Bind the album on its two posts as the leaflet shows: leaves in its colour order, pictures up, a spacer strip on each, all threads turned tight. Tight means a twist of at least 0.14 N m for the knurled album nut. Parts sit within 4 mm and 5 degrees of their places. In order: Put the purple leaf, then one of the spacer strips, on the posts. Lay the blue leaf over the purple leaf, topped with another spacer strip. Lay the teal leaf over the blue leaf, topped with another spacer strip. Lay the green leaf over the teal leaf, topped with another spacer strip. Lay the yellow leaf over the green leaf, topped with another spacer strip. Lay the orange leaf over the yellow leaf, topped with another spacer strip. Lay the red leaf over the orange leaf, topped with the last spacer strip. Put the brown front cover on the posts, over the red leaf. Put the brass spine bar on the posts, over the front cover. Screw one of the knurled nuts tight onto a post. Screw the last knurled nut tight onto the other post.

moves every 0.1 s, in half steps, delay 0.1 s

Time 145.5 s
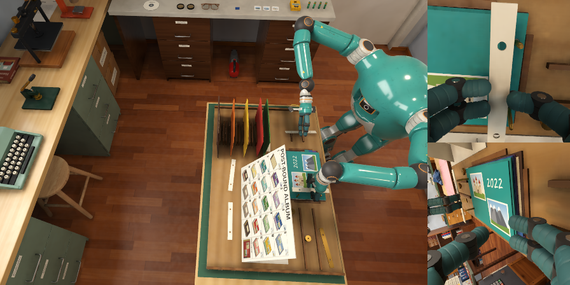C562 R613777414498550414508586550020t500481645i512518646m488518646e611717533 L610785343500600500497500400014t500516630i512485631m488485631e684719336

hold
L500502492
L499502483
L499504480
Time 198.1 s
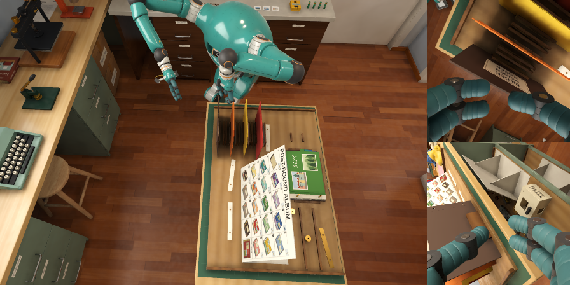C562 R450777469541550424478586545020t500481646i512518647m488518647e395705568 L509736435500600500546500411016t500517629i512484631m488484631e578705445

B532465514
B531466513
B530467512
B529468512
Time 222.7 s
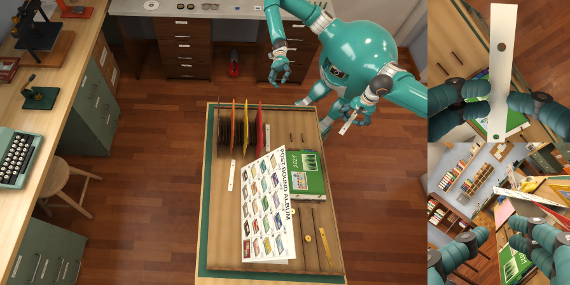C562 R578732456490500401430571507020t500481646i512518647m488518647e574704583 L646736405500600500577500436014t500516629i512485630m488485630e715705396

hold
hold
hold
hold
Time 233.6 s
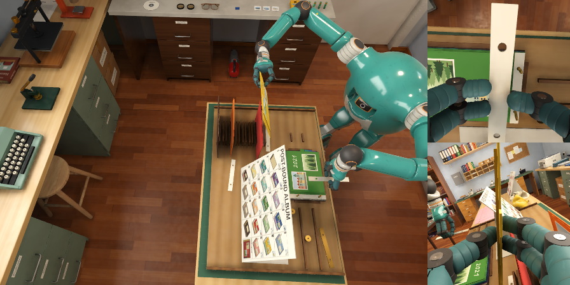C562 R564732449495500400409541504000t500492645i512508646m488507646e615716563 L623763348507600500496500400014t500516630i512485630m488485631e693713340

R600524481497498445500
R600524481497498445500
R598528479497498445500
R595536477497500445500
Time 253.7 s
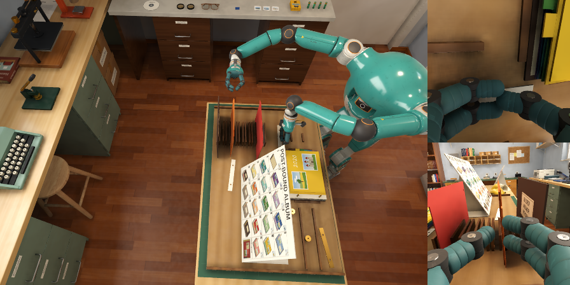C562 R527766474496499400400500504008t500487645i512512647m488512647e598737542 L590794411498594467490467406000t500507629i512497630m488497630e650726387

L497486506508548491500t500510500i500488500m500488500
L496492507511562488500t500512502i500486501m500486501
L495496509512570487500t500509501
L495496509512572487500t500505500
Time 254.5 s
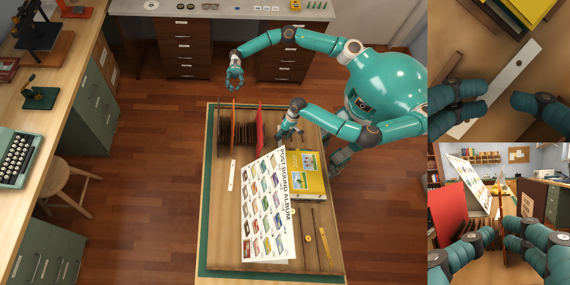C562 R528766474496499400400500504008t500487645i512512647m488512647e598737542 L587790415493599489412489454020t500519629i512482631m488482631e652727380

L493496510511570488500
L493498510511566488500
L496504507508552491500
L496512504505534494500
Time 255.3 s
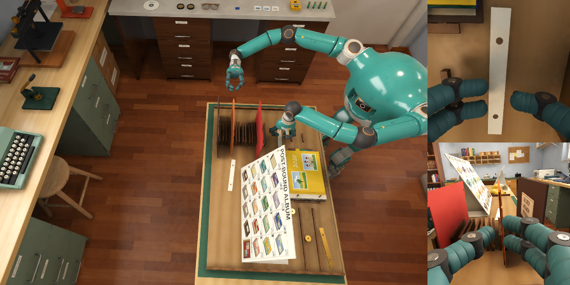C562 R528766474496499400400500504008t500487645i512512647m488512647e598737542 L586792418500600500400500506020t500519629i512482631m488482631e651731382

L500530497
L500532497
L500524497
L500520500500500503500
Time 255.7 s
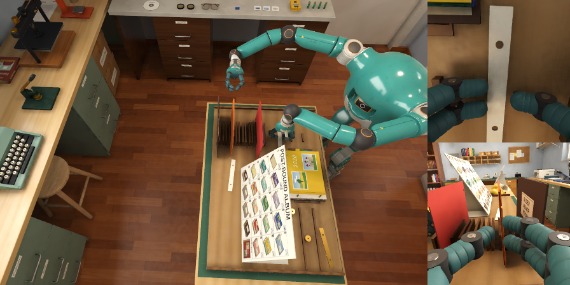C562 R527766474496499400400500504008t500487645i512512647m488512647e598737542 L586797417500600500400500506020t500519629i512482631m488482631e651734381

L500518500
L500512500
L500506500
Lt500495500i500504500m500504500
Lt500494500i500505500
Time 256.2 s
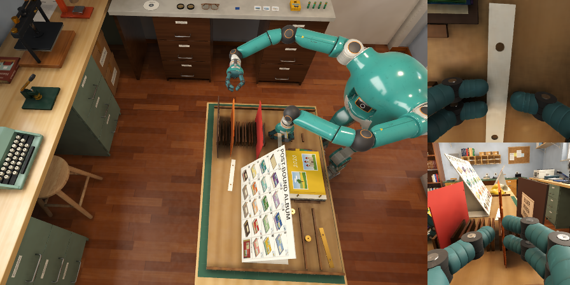C562 R528766474496499400400500504008t500487645i512512647m488512647e598737542 L586799417499600500400499506020t500519629i512482630m488482630e651735381

Lm500505500
Lt500501500i500500501m500500501
Lt500499498i500501499m500501499
Lt500498498i500502499m500502499
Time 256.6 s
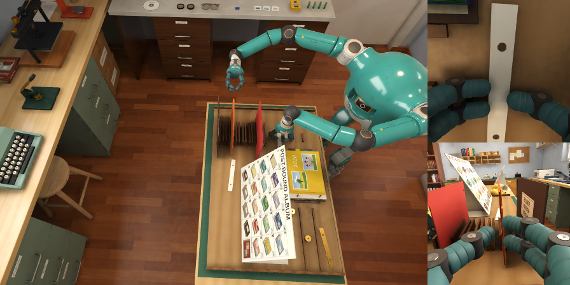C562 R528766474496499400400500504008t500487645i512512647m488512647e598737542 L586799417499600500400499506015t500517629i512485630m488485630e651735381

hold
Lt500497499
L500504500
L500498500
L500490500
L500482500
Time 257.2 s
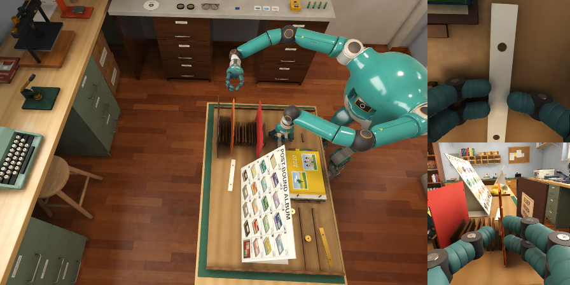C562 R527766474496499400400500504008t500487645i512512647m488512647e598737542 L586799417499600500400499506014t500516629i512485630m488485630e651735381

L501476501
L501470501
L500466500
L499478499
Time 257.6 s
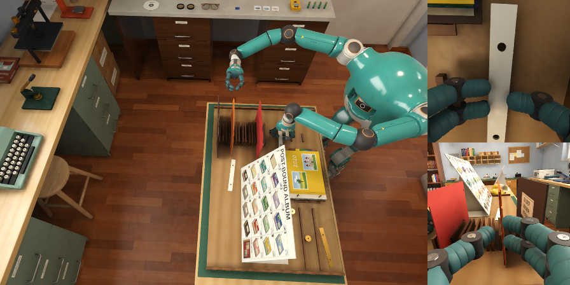C562 R527766474496499400400500504008t500487645i512512647m488512647e598737542 L586793417499600500400499506014t500516629i512485630m488485630e652731381

L499492499
hold
hold
R498516479 L500490500
R494534456 L501480499500498500500
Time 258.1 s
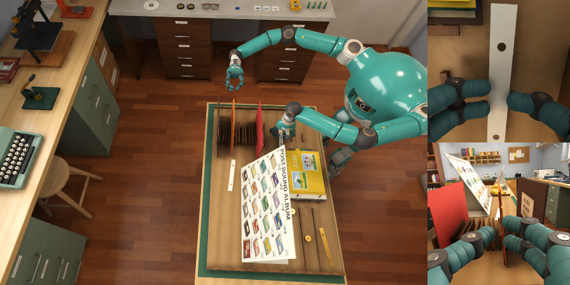C562 R527766474496499400400499504008t500487645i512512647m488512647e598738541 L586791417499600500400499506014t500516629i512485630m488485630e651730381

R492548438 L504472493500494500500
R492552435501502499500 L508472486500490497500
R494540445 L515474475500484497500
R494522459 L519478465499478499500
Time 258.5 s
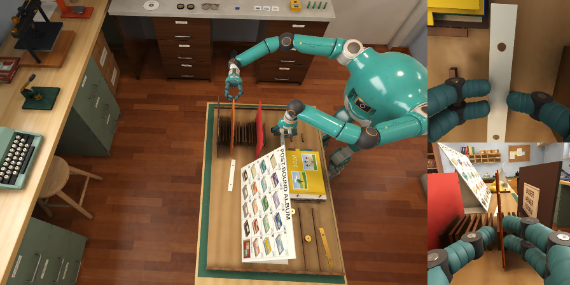C562 R526776461496500400400500504008t500487645i512512647m488512647e595745532 L587786415500600500400500501014t500516629i512485630m488485630e653727378

R496510469 L524478454499470499500
R499504472 L529480445499464499500
R499502475 L536478435499456499500i500503499m500503499
R499500472 L540476428500452497500e543474442
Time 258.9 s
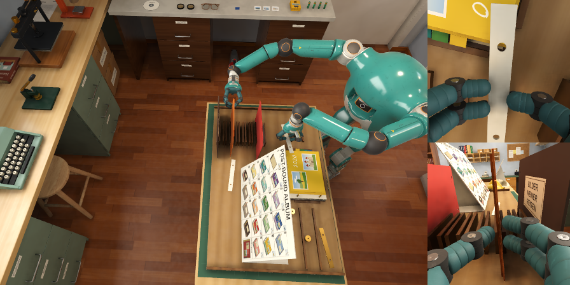C562 R525778454495500400400500505008t500487645i512512647m488512647e594747527 L593781405501600499403500477014t500516629i512485630m488485630e659724368

R498500473 L544474421500448497500e546474442
R498498476t500504500i500495500m500495500 L544472418497444497500
R499500486t500505500 L545474416497444497500
Ri500494500m500494500 L545472416498444496500
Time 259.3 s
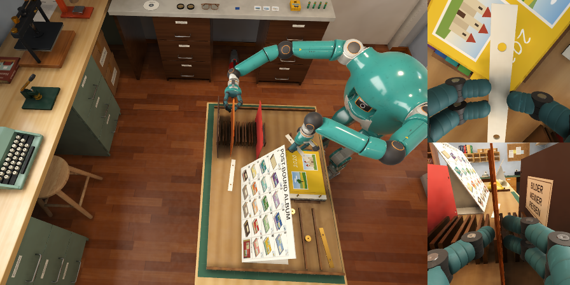C562 R525778449495500400400500505004t500489645i512510647m488510647e594748524 L602775387502600498419501441014t500516629i512485630m488485630e670719355

Rt500500499i500499499m500499499 L548472416498444496500
R500500500t500510495i500492496m500492496 L547472418498446496500
Rt500519489i500485492m500485492 L544472418497446497500
Rt500525486i500480490m500480490 L542474422497448497500
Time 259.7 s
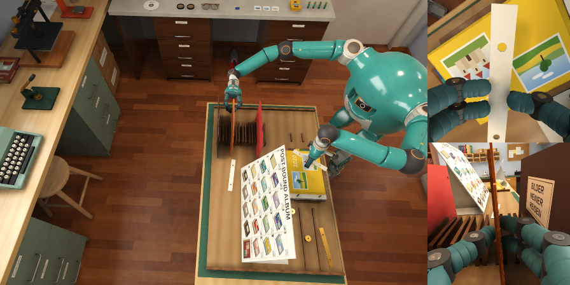C562 R525778449495500400400500505000t500491645i512508646m488508646e594748524 L612769369505600499450501413014t500516629i512485630m488485630e681716346

Ri500481490 L537476431499454499500
L532478439499460499500
L527484451499468499500
L520488464500476497500
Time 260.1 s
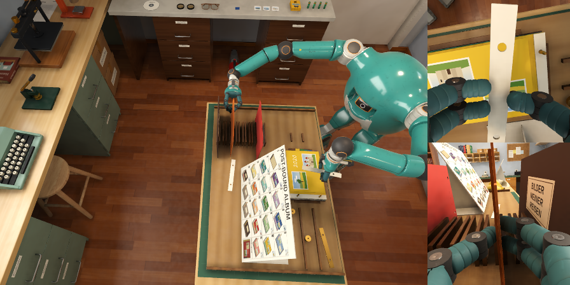C562 R525778449495500400400500505000t500492644i512507646m488508646e594748524 L620764355506600499481501402014t500516629i512485630m488485630e690714341

L516490471500480497500
L513492474499484499500
L508496483499490499500
hold
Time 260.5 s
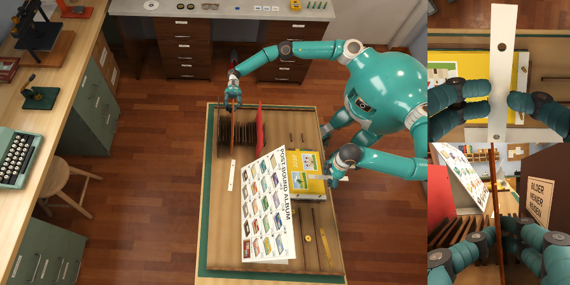C562 R525778449495500400400500505000t500492644i512507646m488508646e594748524 L623762349507600500495500400014t500516629i512485630m488485630e692714340

hold
hold
R502490515
R502476530501498501500
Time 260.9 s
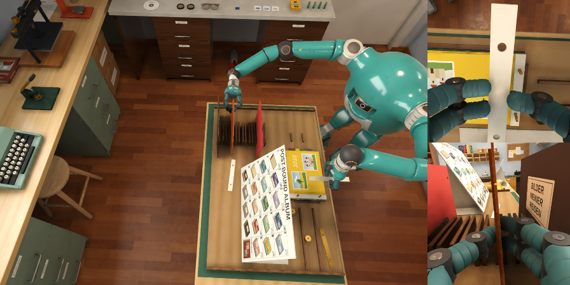C562 R525778449495500400400501505000t500492644i512507646m488508646e594747525 L624762348508600500496500400014t500516629i512485630m488485630e692714340

R501454528
R502434515
R502412504
R501396501499500499500
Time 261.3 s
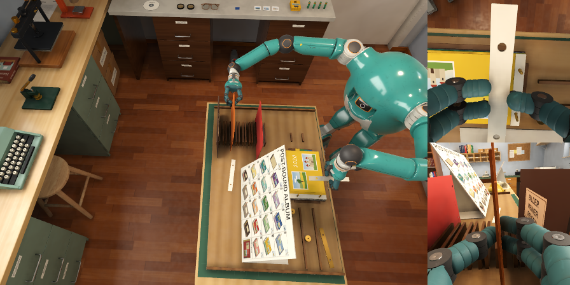C562 R525767454496501400400500504000t500492644i512507646m488508646e595737531 L623762349508600500496500400014t500516629i512485630m488485630e692714340

R501388501
R500386503
R499390501
R503400500499500499500
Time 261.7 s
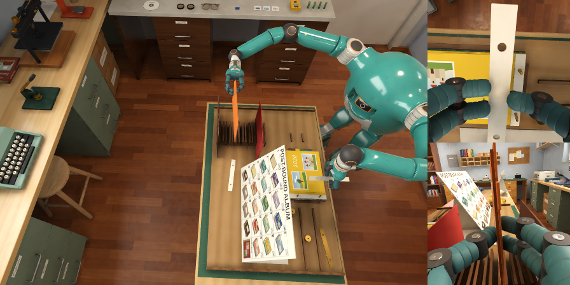C562 R525743454496501400400500504000t500492644i512507646m488507646e598724535 L623762349508600500496500400014t500516629i512485630m488485630e692714340

R515424498497500494500
R531450496498500487500
R556480492498500476500
R579502489497500465500e536470564
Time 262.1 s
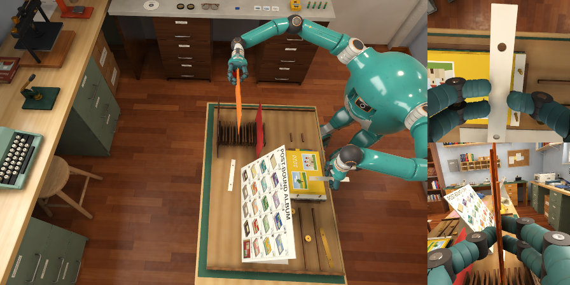C562 R530728453496500400400507504000t500492644i512507646m488508646e602716542 L623762349508600500496500400014t500516629i512485630m488485630e692714340

R599516485496500458500e541476568 Le504494501
R607520482496500455500
R611522483497498453500
R611522483498498452500
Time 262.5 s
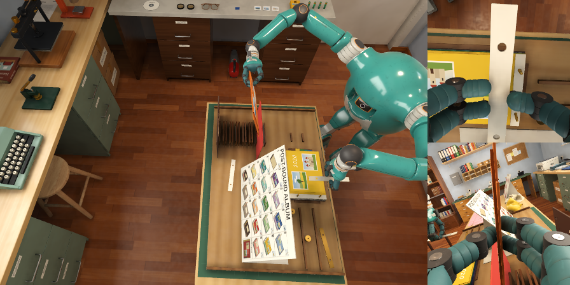C562 R551732450495499400407537505000t500492644i512507646m488507646e611713557 L623762349508600500496500400014t500516629i512485630m488485630e692713340

R613520482498498452500
R613520482497498453500
R611520480495498452500
R608524480497498453500
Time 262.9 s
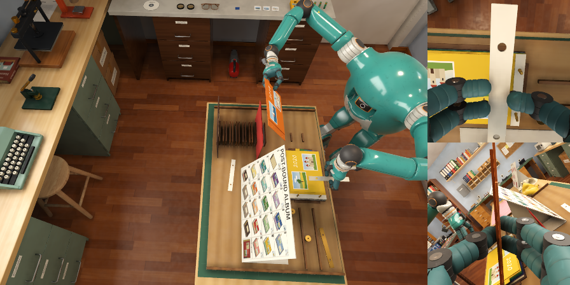C562 R575736447495500400426567504000t500492644i512507646m488507646e618716566 L623762349508600500496500400014t500516629i512485630m488485630e692713340

R605534478498498452500
R599546472497498451500
R585560464497498451500
R572574458497500451500
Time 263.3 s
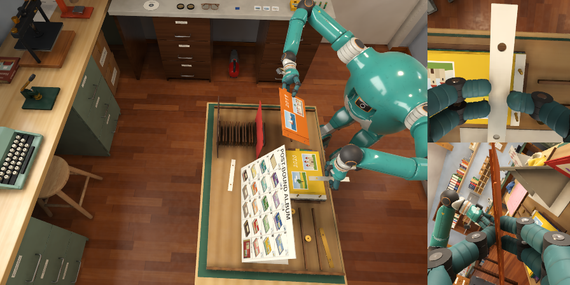C562 R598744442496500400455589502000t500492644i512507646m488507646e617718567 L624762349508600500496500400014t500516629i512485630m488485630e692713340

R562584454497500453500
R556586451498500455500
R546574442500500462500e436518405
R534560431499500472500e439518392
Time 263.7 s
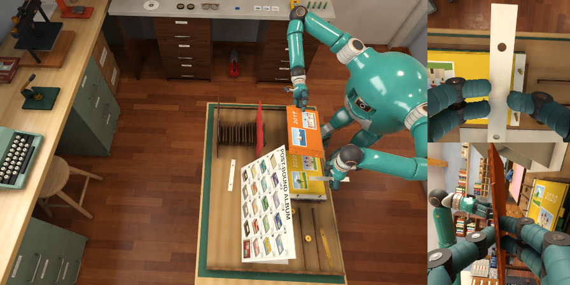C562 R611762431496500400488599500000t500492645i512507646m488507646e604722550 L623762349508600500496500400014t500516629i512485630m488485630e692713340

R518538413499500483500
R506522399500500492500
R499510392
R498506394e483508389
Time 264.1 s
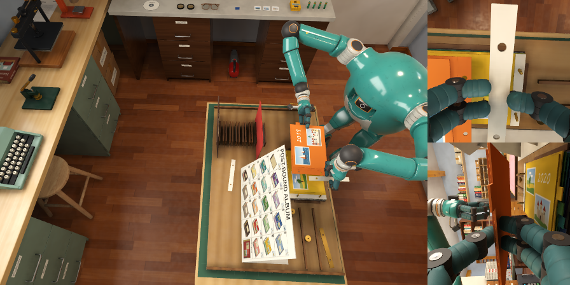C562 R614769412496500400500600500000t500491645i512507646m488507646e595726525 L623762349508600500496500400014t500516629i512485630m488485630e692713340

R497504412e491500407
R496500436
R497498468
hold
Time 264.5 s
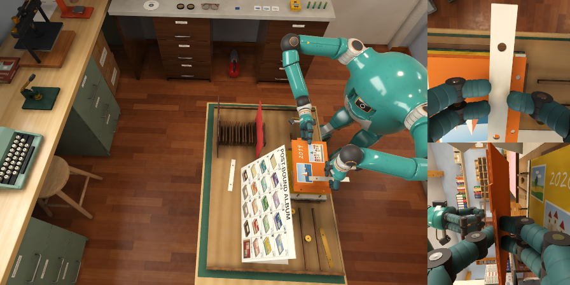C562 R614770395496500400500600500000t500491645i512507646m488507646e594727511 L623762348508600500496500400014t500516629i512485630m488485630e692713340

hold
hold
R493518502500500497500
R489532500498498496500
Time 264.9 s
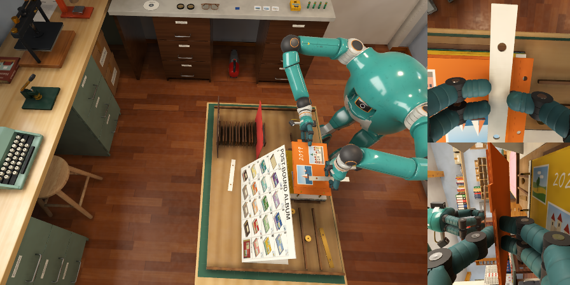C562 R614770395496500400500600500000t500491645i512507646m488507646e594728511 L623762349508600500496500400014t500516629i512485630m488485630e692713340

R492524500
hold
hold
R503506500
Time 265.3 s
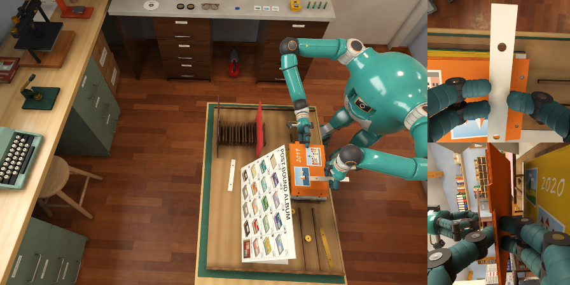C562 R612774395497500400502600500000t500491645i512507646m488507646e594731511 L623762349508600500496500400014t500516629i512485630m488485630e692713340

R507512498
R507516498
R503516500
R500520500
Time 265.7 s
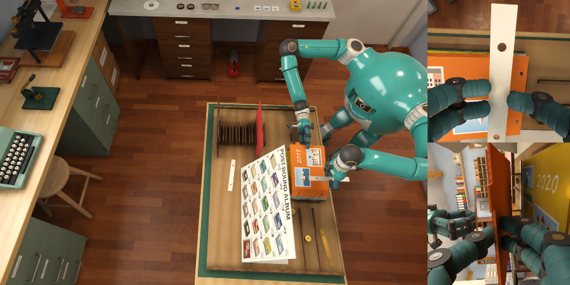C562 R613777395497500400502600500000t500491645i512507646m488507646e593733510 L623762349508600500496500400014t500516629i512485630m488485630e692713340

R500524500
R500518500
hold
hold
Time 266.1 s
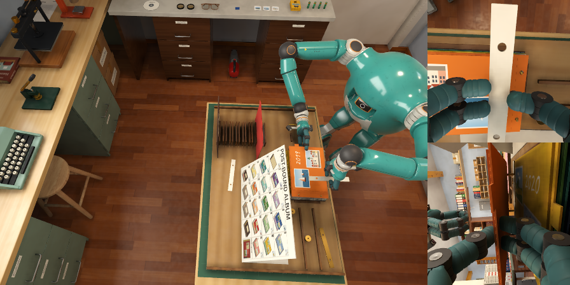C562 R613781395497500400502600500000t500491645i512507646m488507646e593736509 L623762349508600500496500400014t500516629i512485630m488485630e692713340

hold
R501500501511500500500t500513494i500491496m500491496e503472494
R501500501521500498500t500500499i500499500m500499500
R500496500527500498500t500498500i500501500m500501500
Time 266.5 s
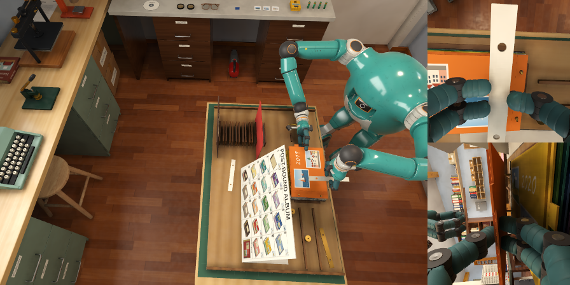C562 R613781395497507400502600507000t500491645i512507646m488508646e594731508 L623762349508600500496500400014t500516629i512485630m488485630e692713340

R499498501527500498500t500497500i500503500m500502500
R499500501528500499500t500497500i500504500m500504500
R500504500531500499500t500493500i500508500m500508500
R501504501534500499500i500508500m500509499
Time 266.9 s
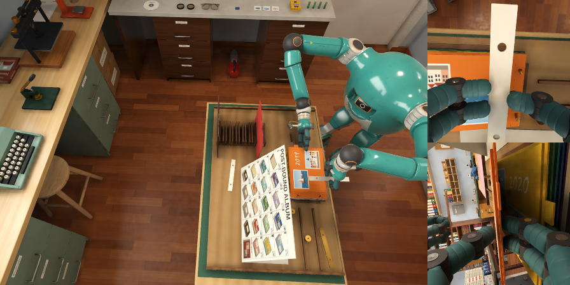C562 R613782395498528404503596528009t500486645i512512646m488512647e596718506 L623762349508600500496500400014t500516629i512485630m488485630e692713340

R500504503535500497500i500507500m500506500
R500506503538500497500
R500506503537500499500t500499500i500503500
R500502508531500499500i500501500
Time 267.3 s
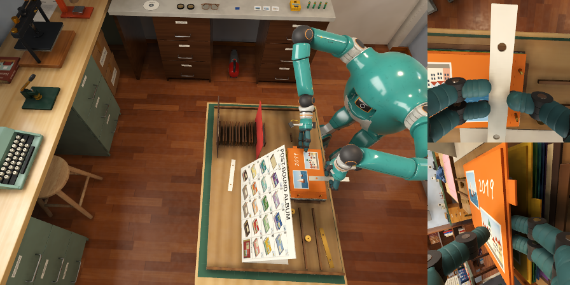C562 R613784396498553415504585553020t500482645i512519647m488519647e603702499 L623762349508600500496500400014t500516629i512485630m488485630e692713340

R499498516528500499500i500499500m500499500
R499494521523500499500
R502492524515500498500m500498500 Lt500498500i500504498m500503498
R504490528508500500500m500499500
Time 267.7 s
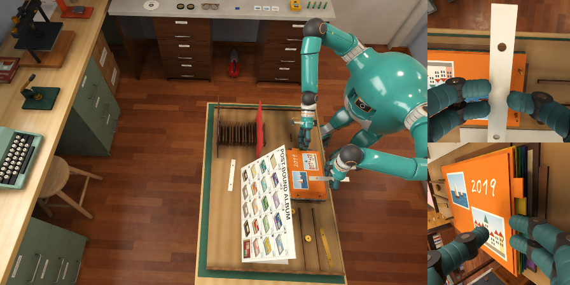C562 R614784401499566425505575566020t500481645i512518646m488518647e610691496 L624762349508600500496500400014t500516630i512485630m488485630e692713340

R501484531500500500500
R501478537489500500500
R502472542480500501500 Lt500496498i500502499
R502470545475500501500
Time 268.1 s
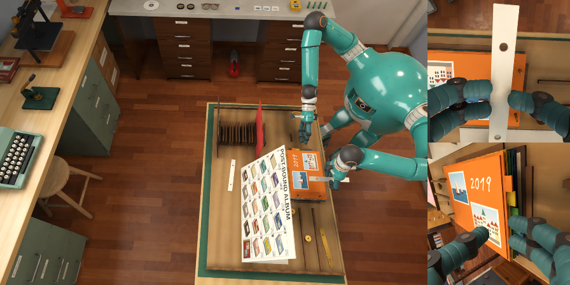C562 R614779408499561421504579561020t500481645i512518646m488518647e609691508 L623762349508600500496500400014t500517631i512486630m488486629e692713340

R502472542475500501500e470550597
R501484525483500501500e478540567
hold
R500500500
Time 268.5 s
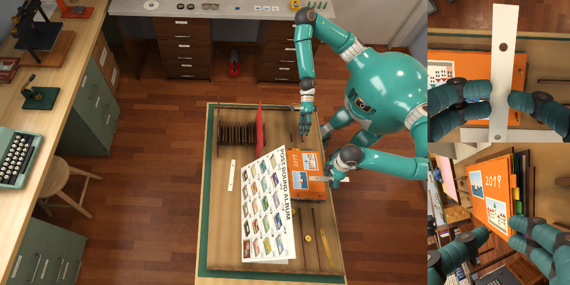C562 R614775414498550414504586550020t500481645i512518646m488518647e605698521 L623762349508600500496500400014t500517631i512486630m488486629e692713340

hold
R500500500
L496506499500500503500
L491516497
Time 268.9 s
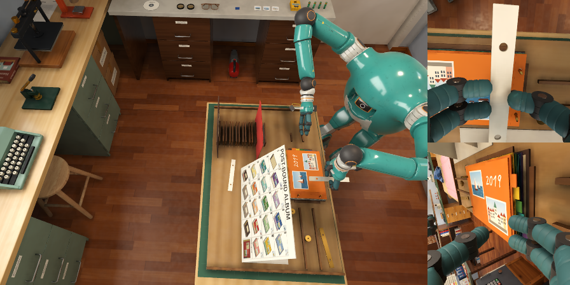C562 R614775414498550414504586550020t500481645i512518646m488518647e605698521 L623763349507600500496500400014t500517631i512486630m488486629e692713340

L487526493500500503500t500495497m500501500
L480532492500500503500
L474542490499498504500
L468550487500498506500
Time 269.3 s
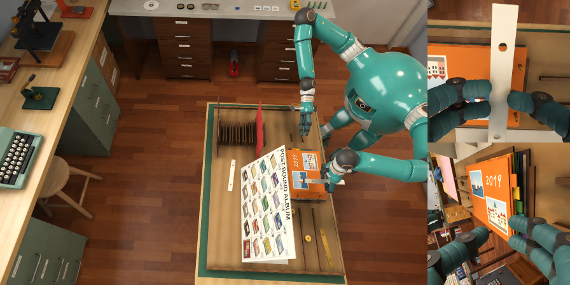C562 R614775414498551414504586550020t500481645i512518646m488518647e605698521 L619770347505600500496500400014t500516630i512485630m488485630e690716340

L470552486500498506500
L471550487500500506500
L474544490500500506500
L478534491
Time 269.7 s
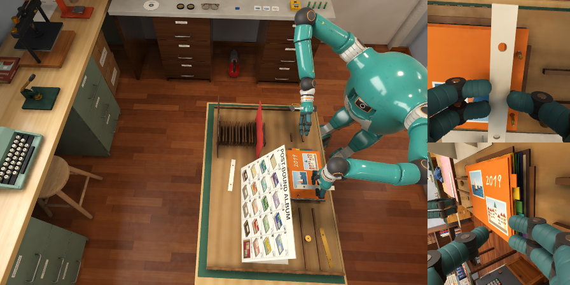C562 R614775414498551414504586550020t500481645i512518646m488518647e605698521 L613780344501600500497500400014t500516630i512485630m488485630e686722341

L484526493499500504500
L488518495
L494510497
hold
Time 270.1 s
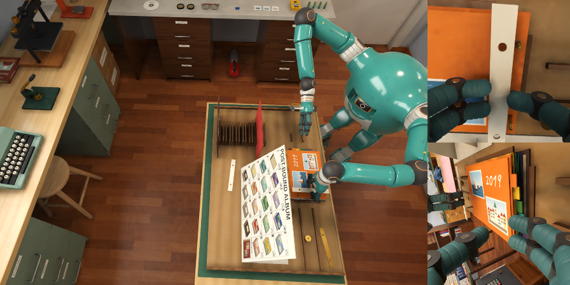C562 R614775414498551414504586550020t500481645i512518646m488518647e605698521 L610785343500600500497500400014t500516630i512485630m488485630e685724341

hold
hold
L500500492500498500500
L499502483
L499504480
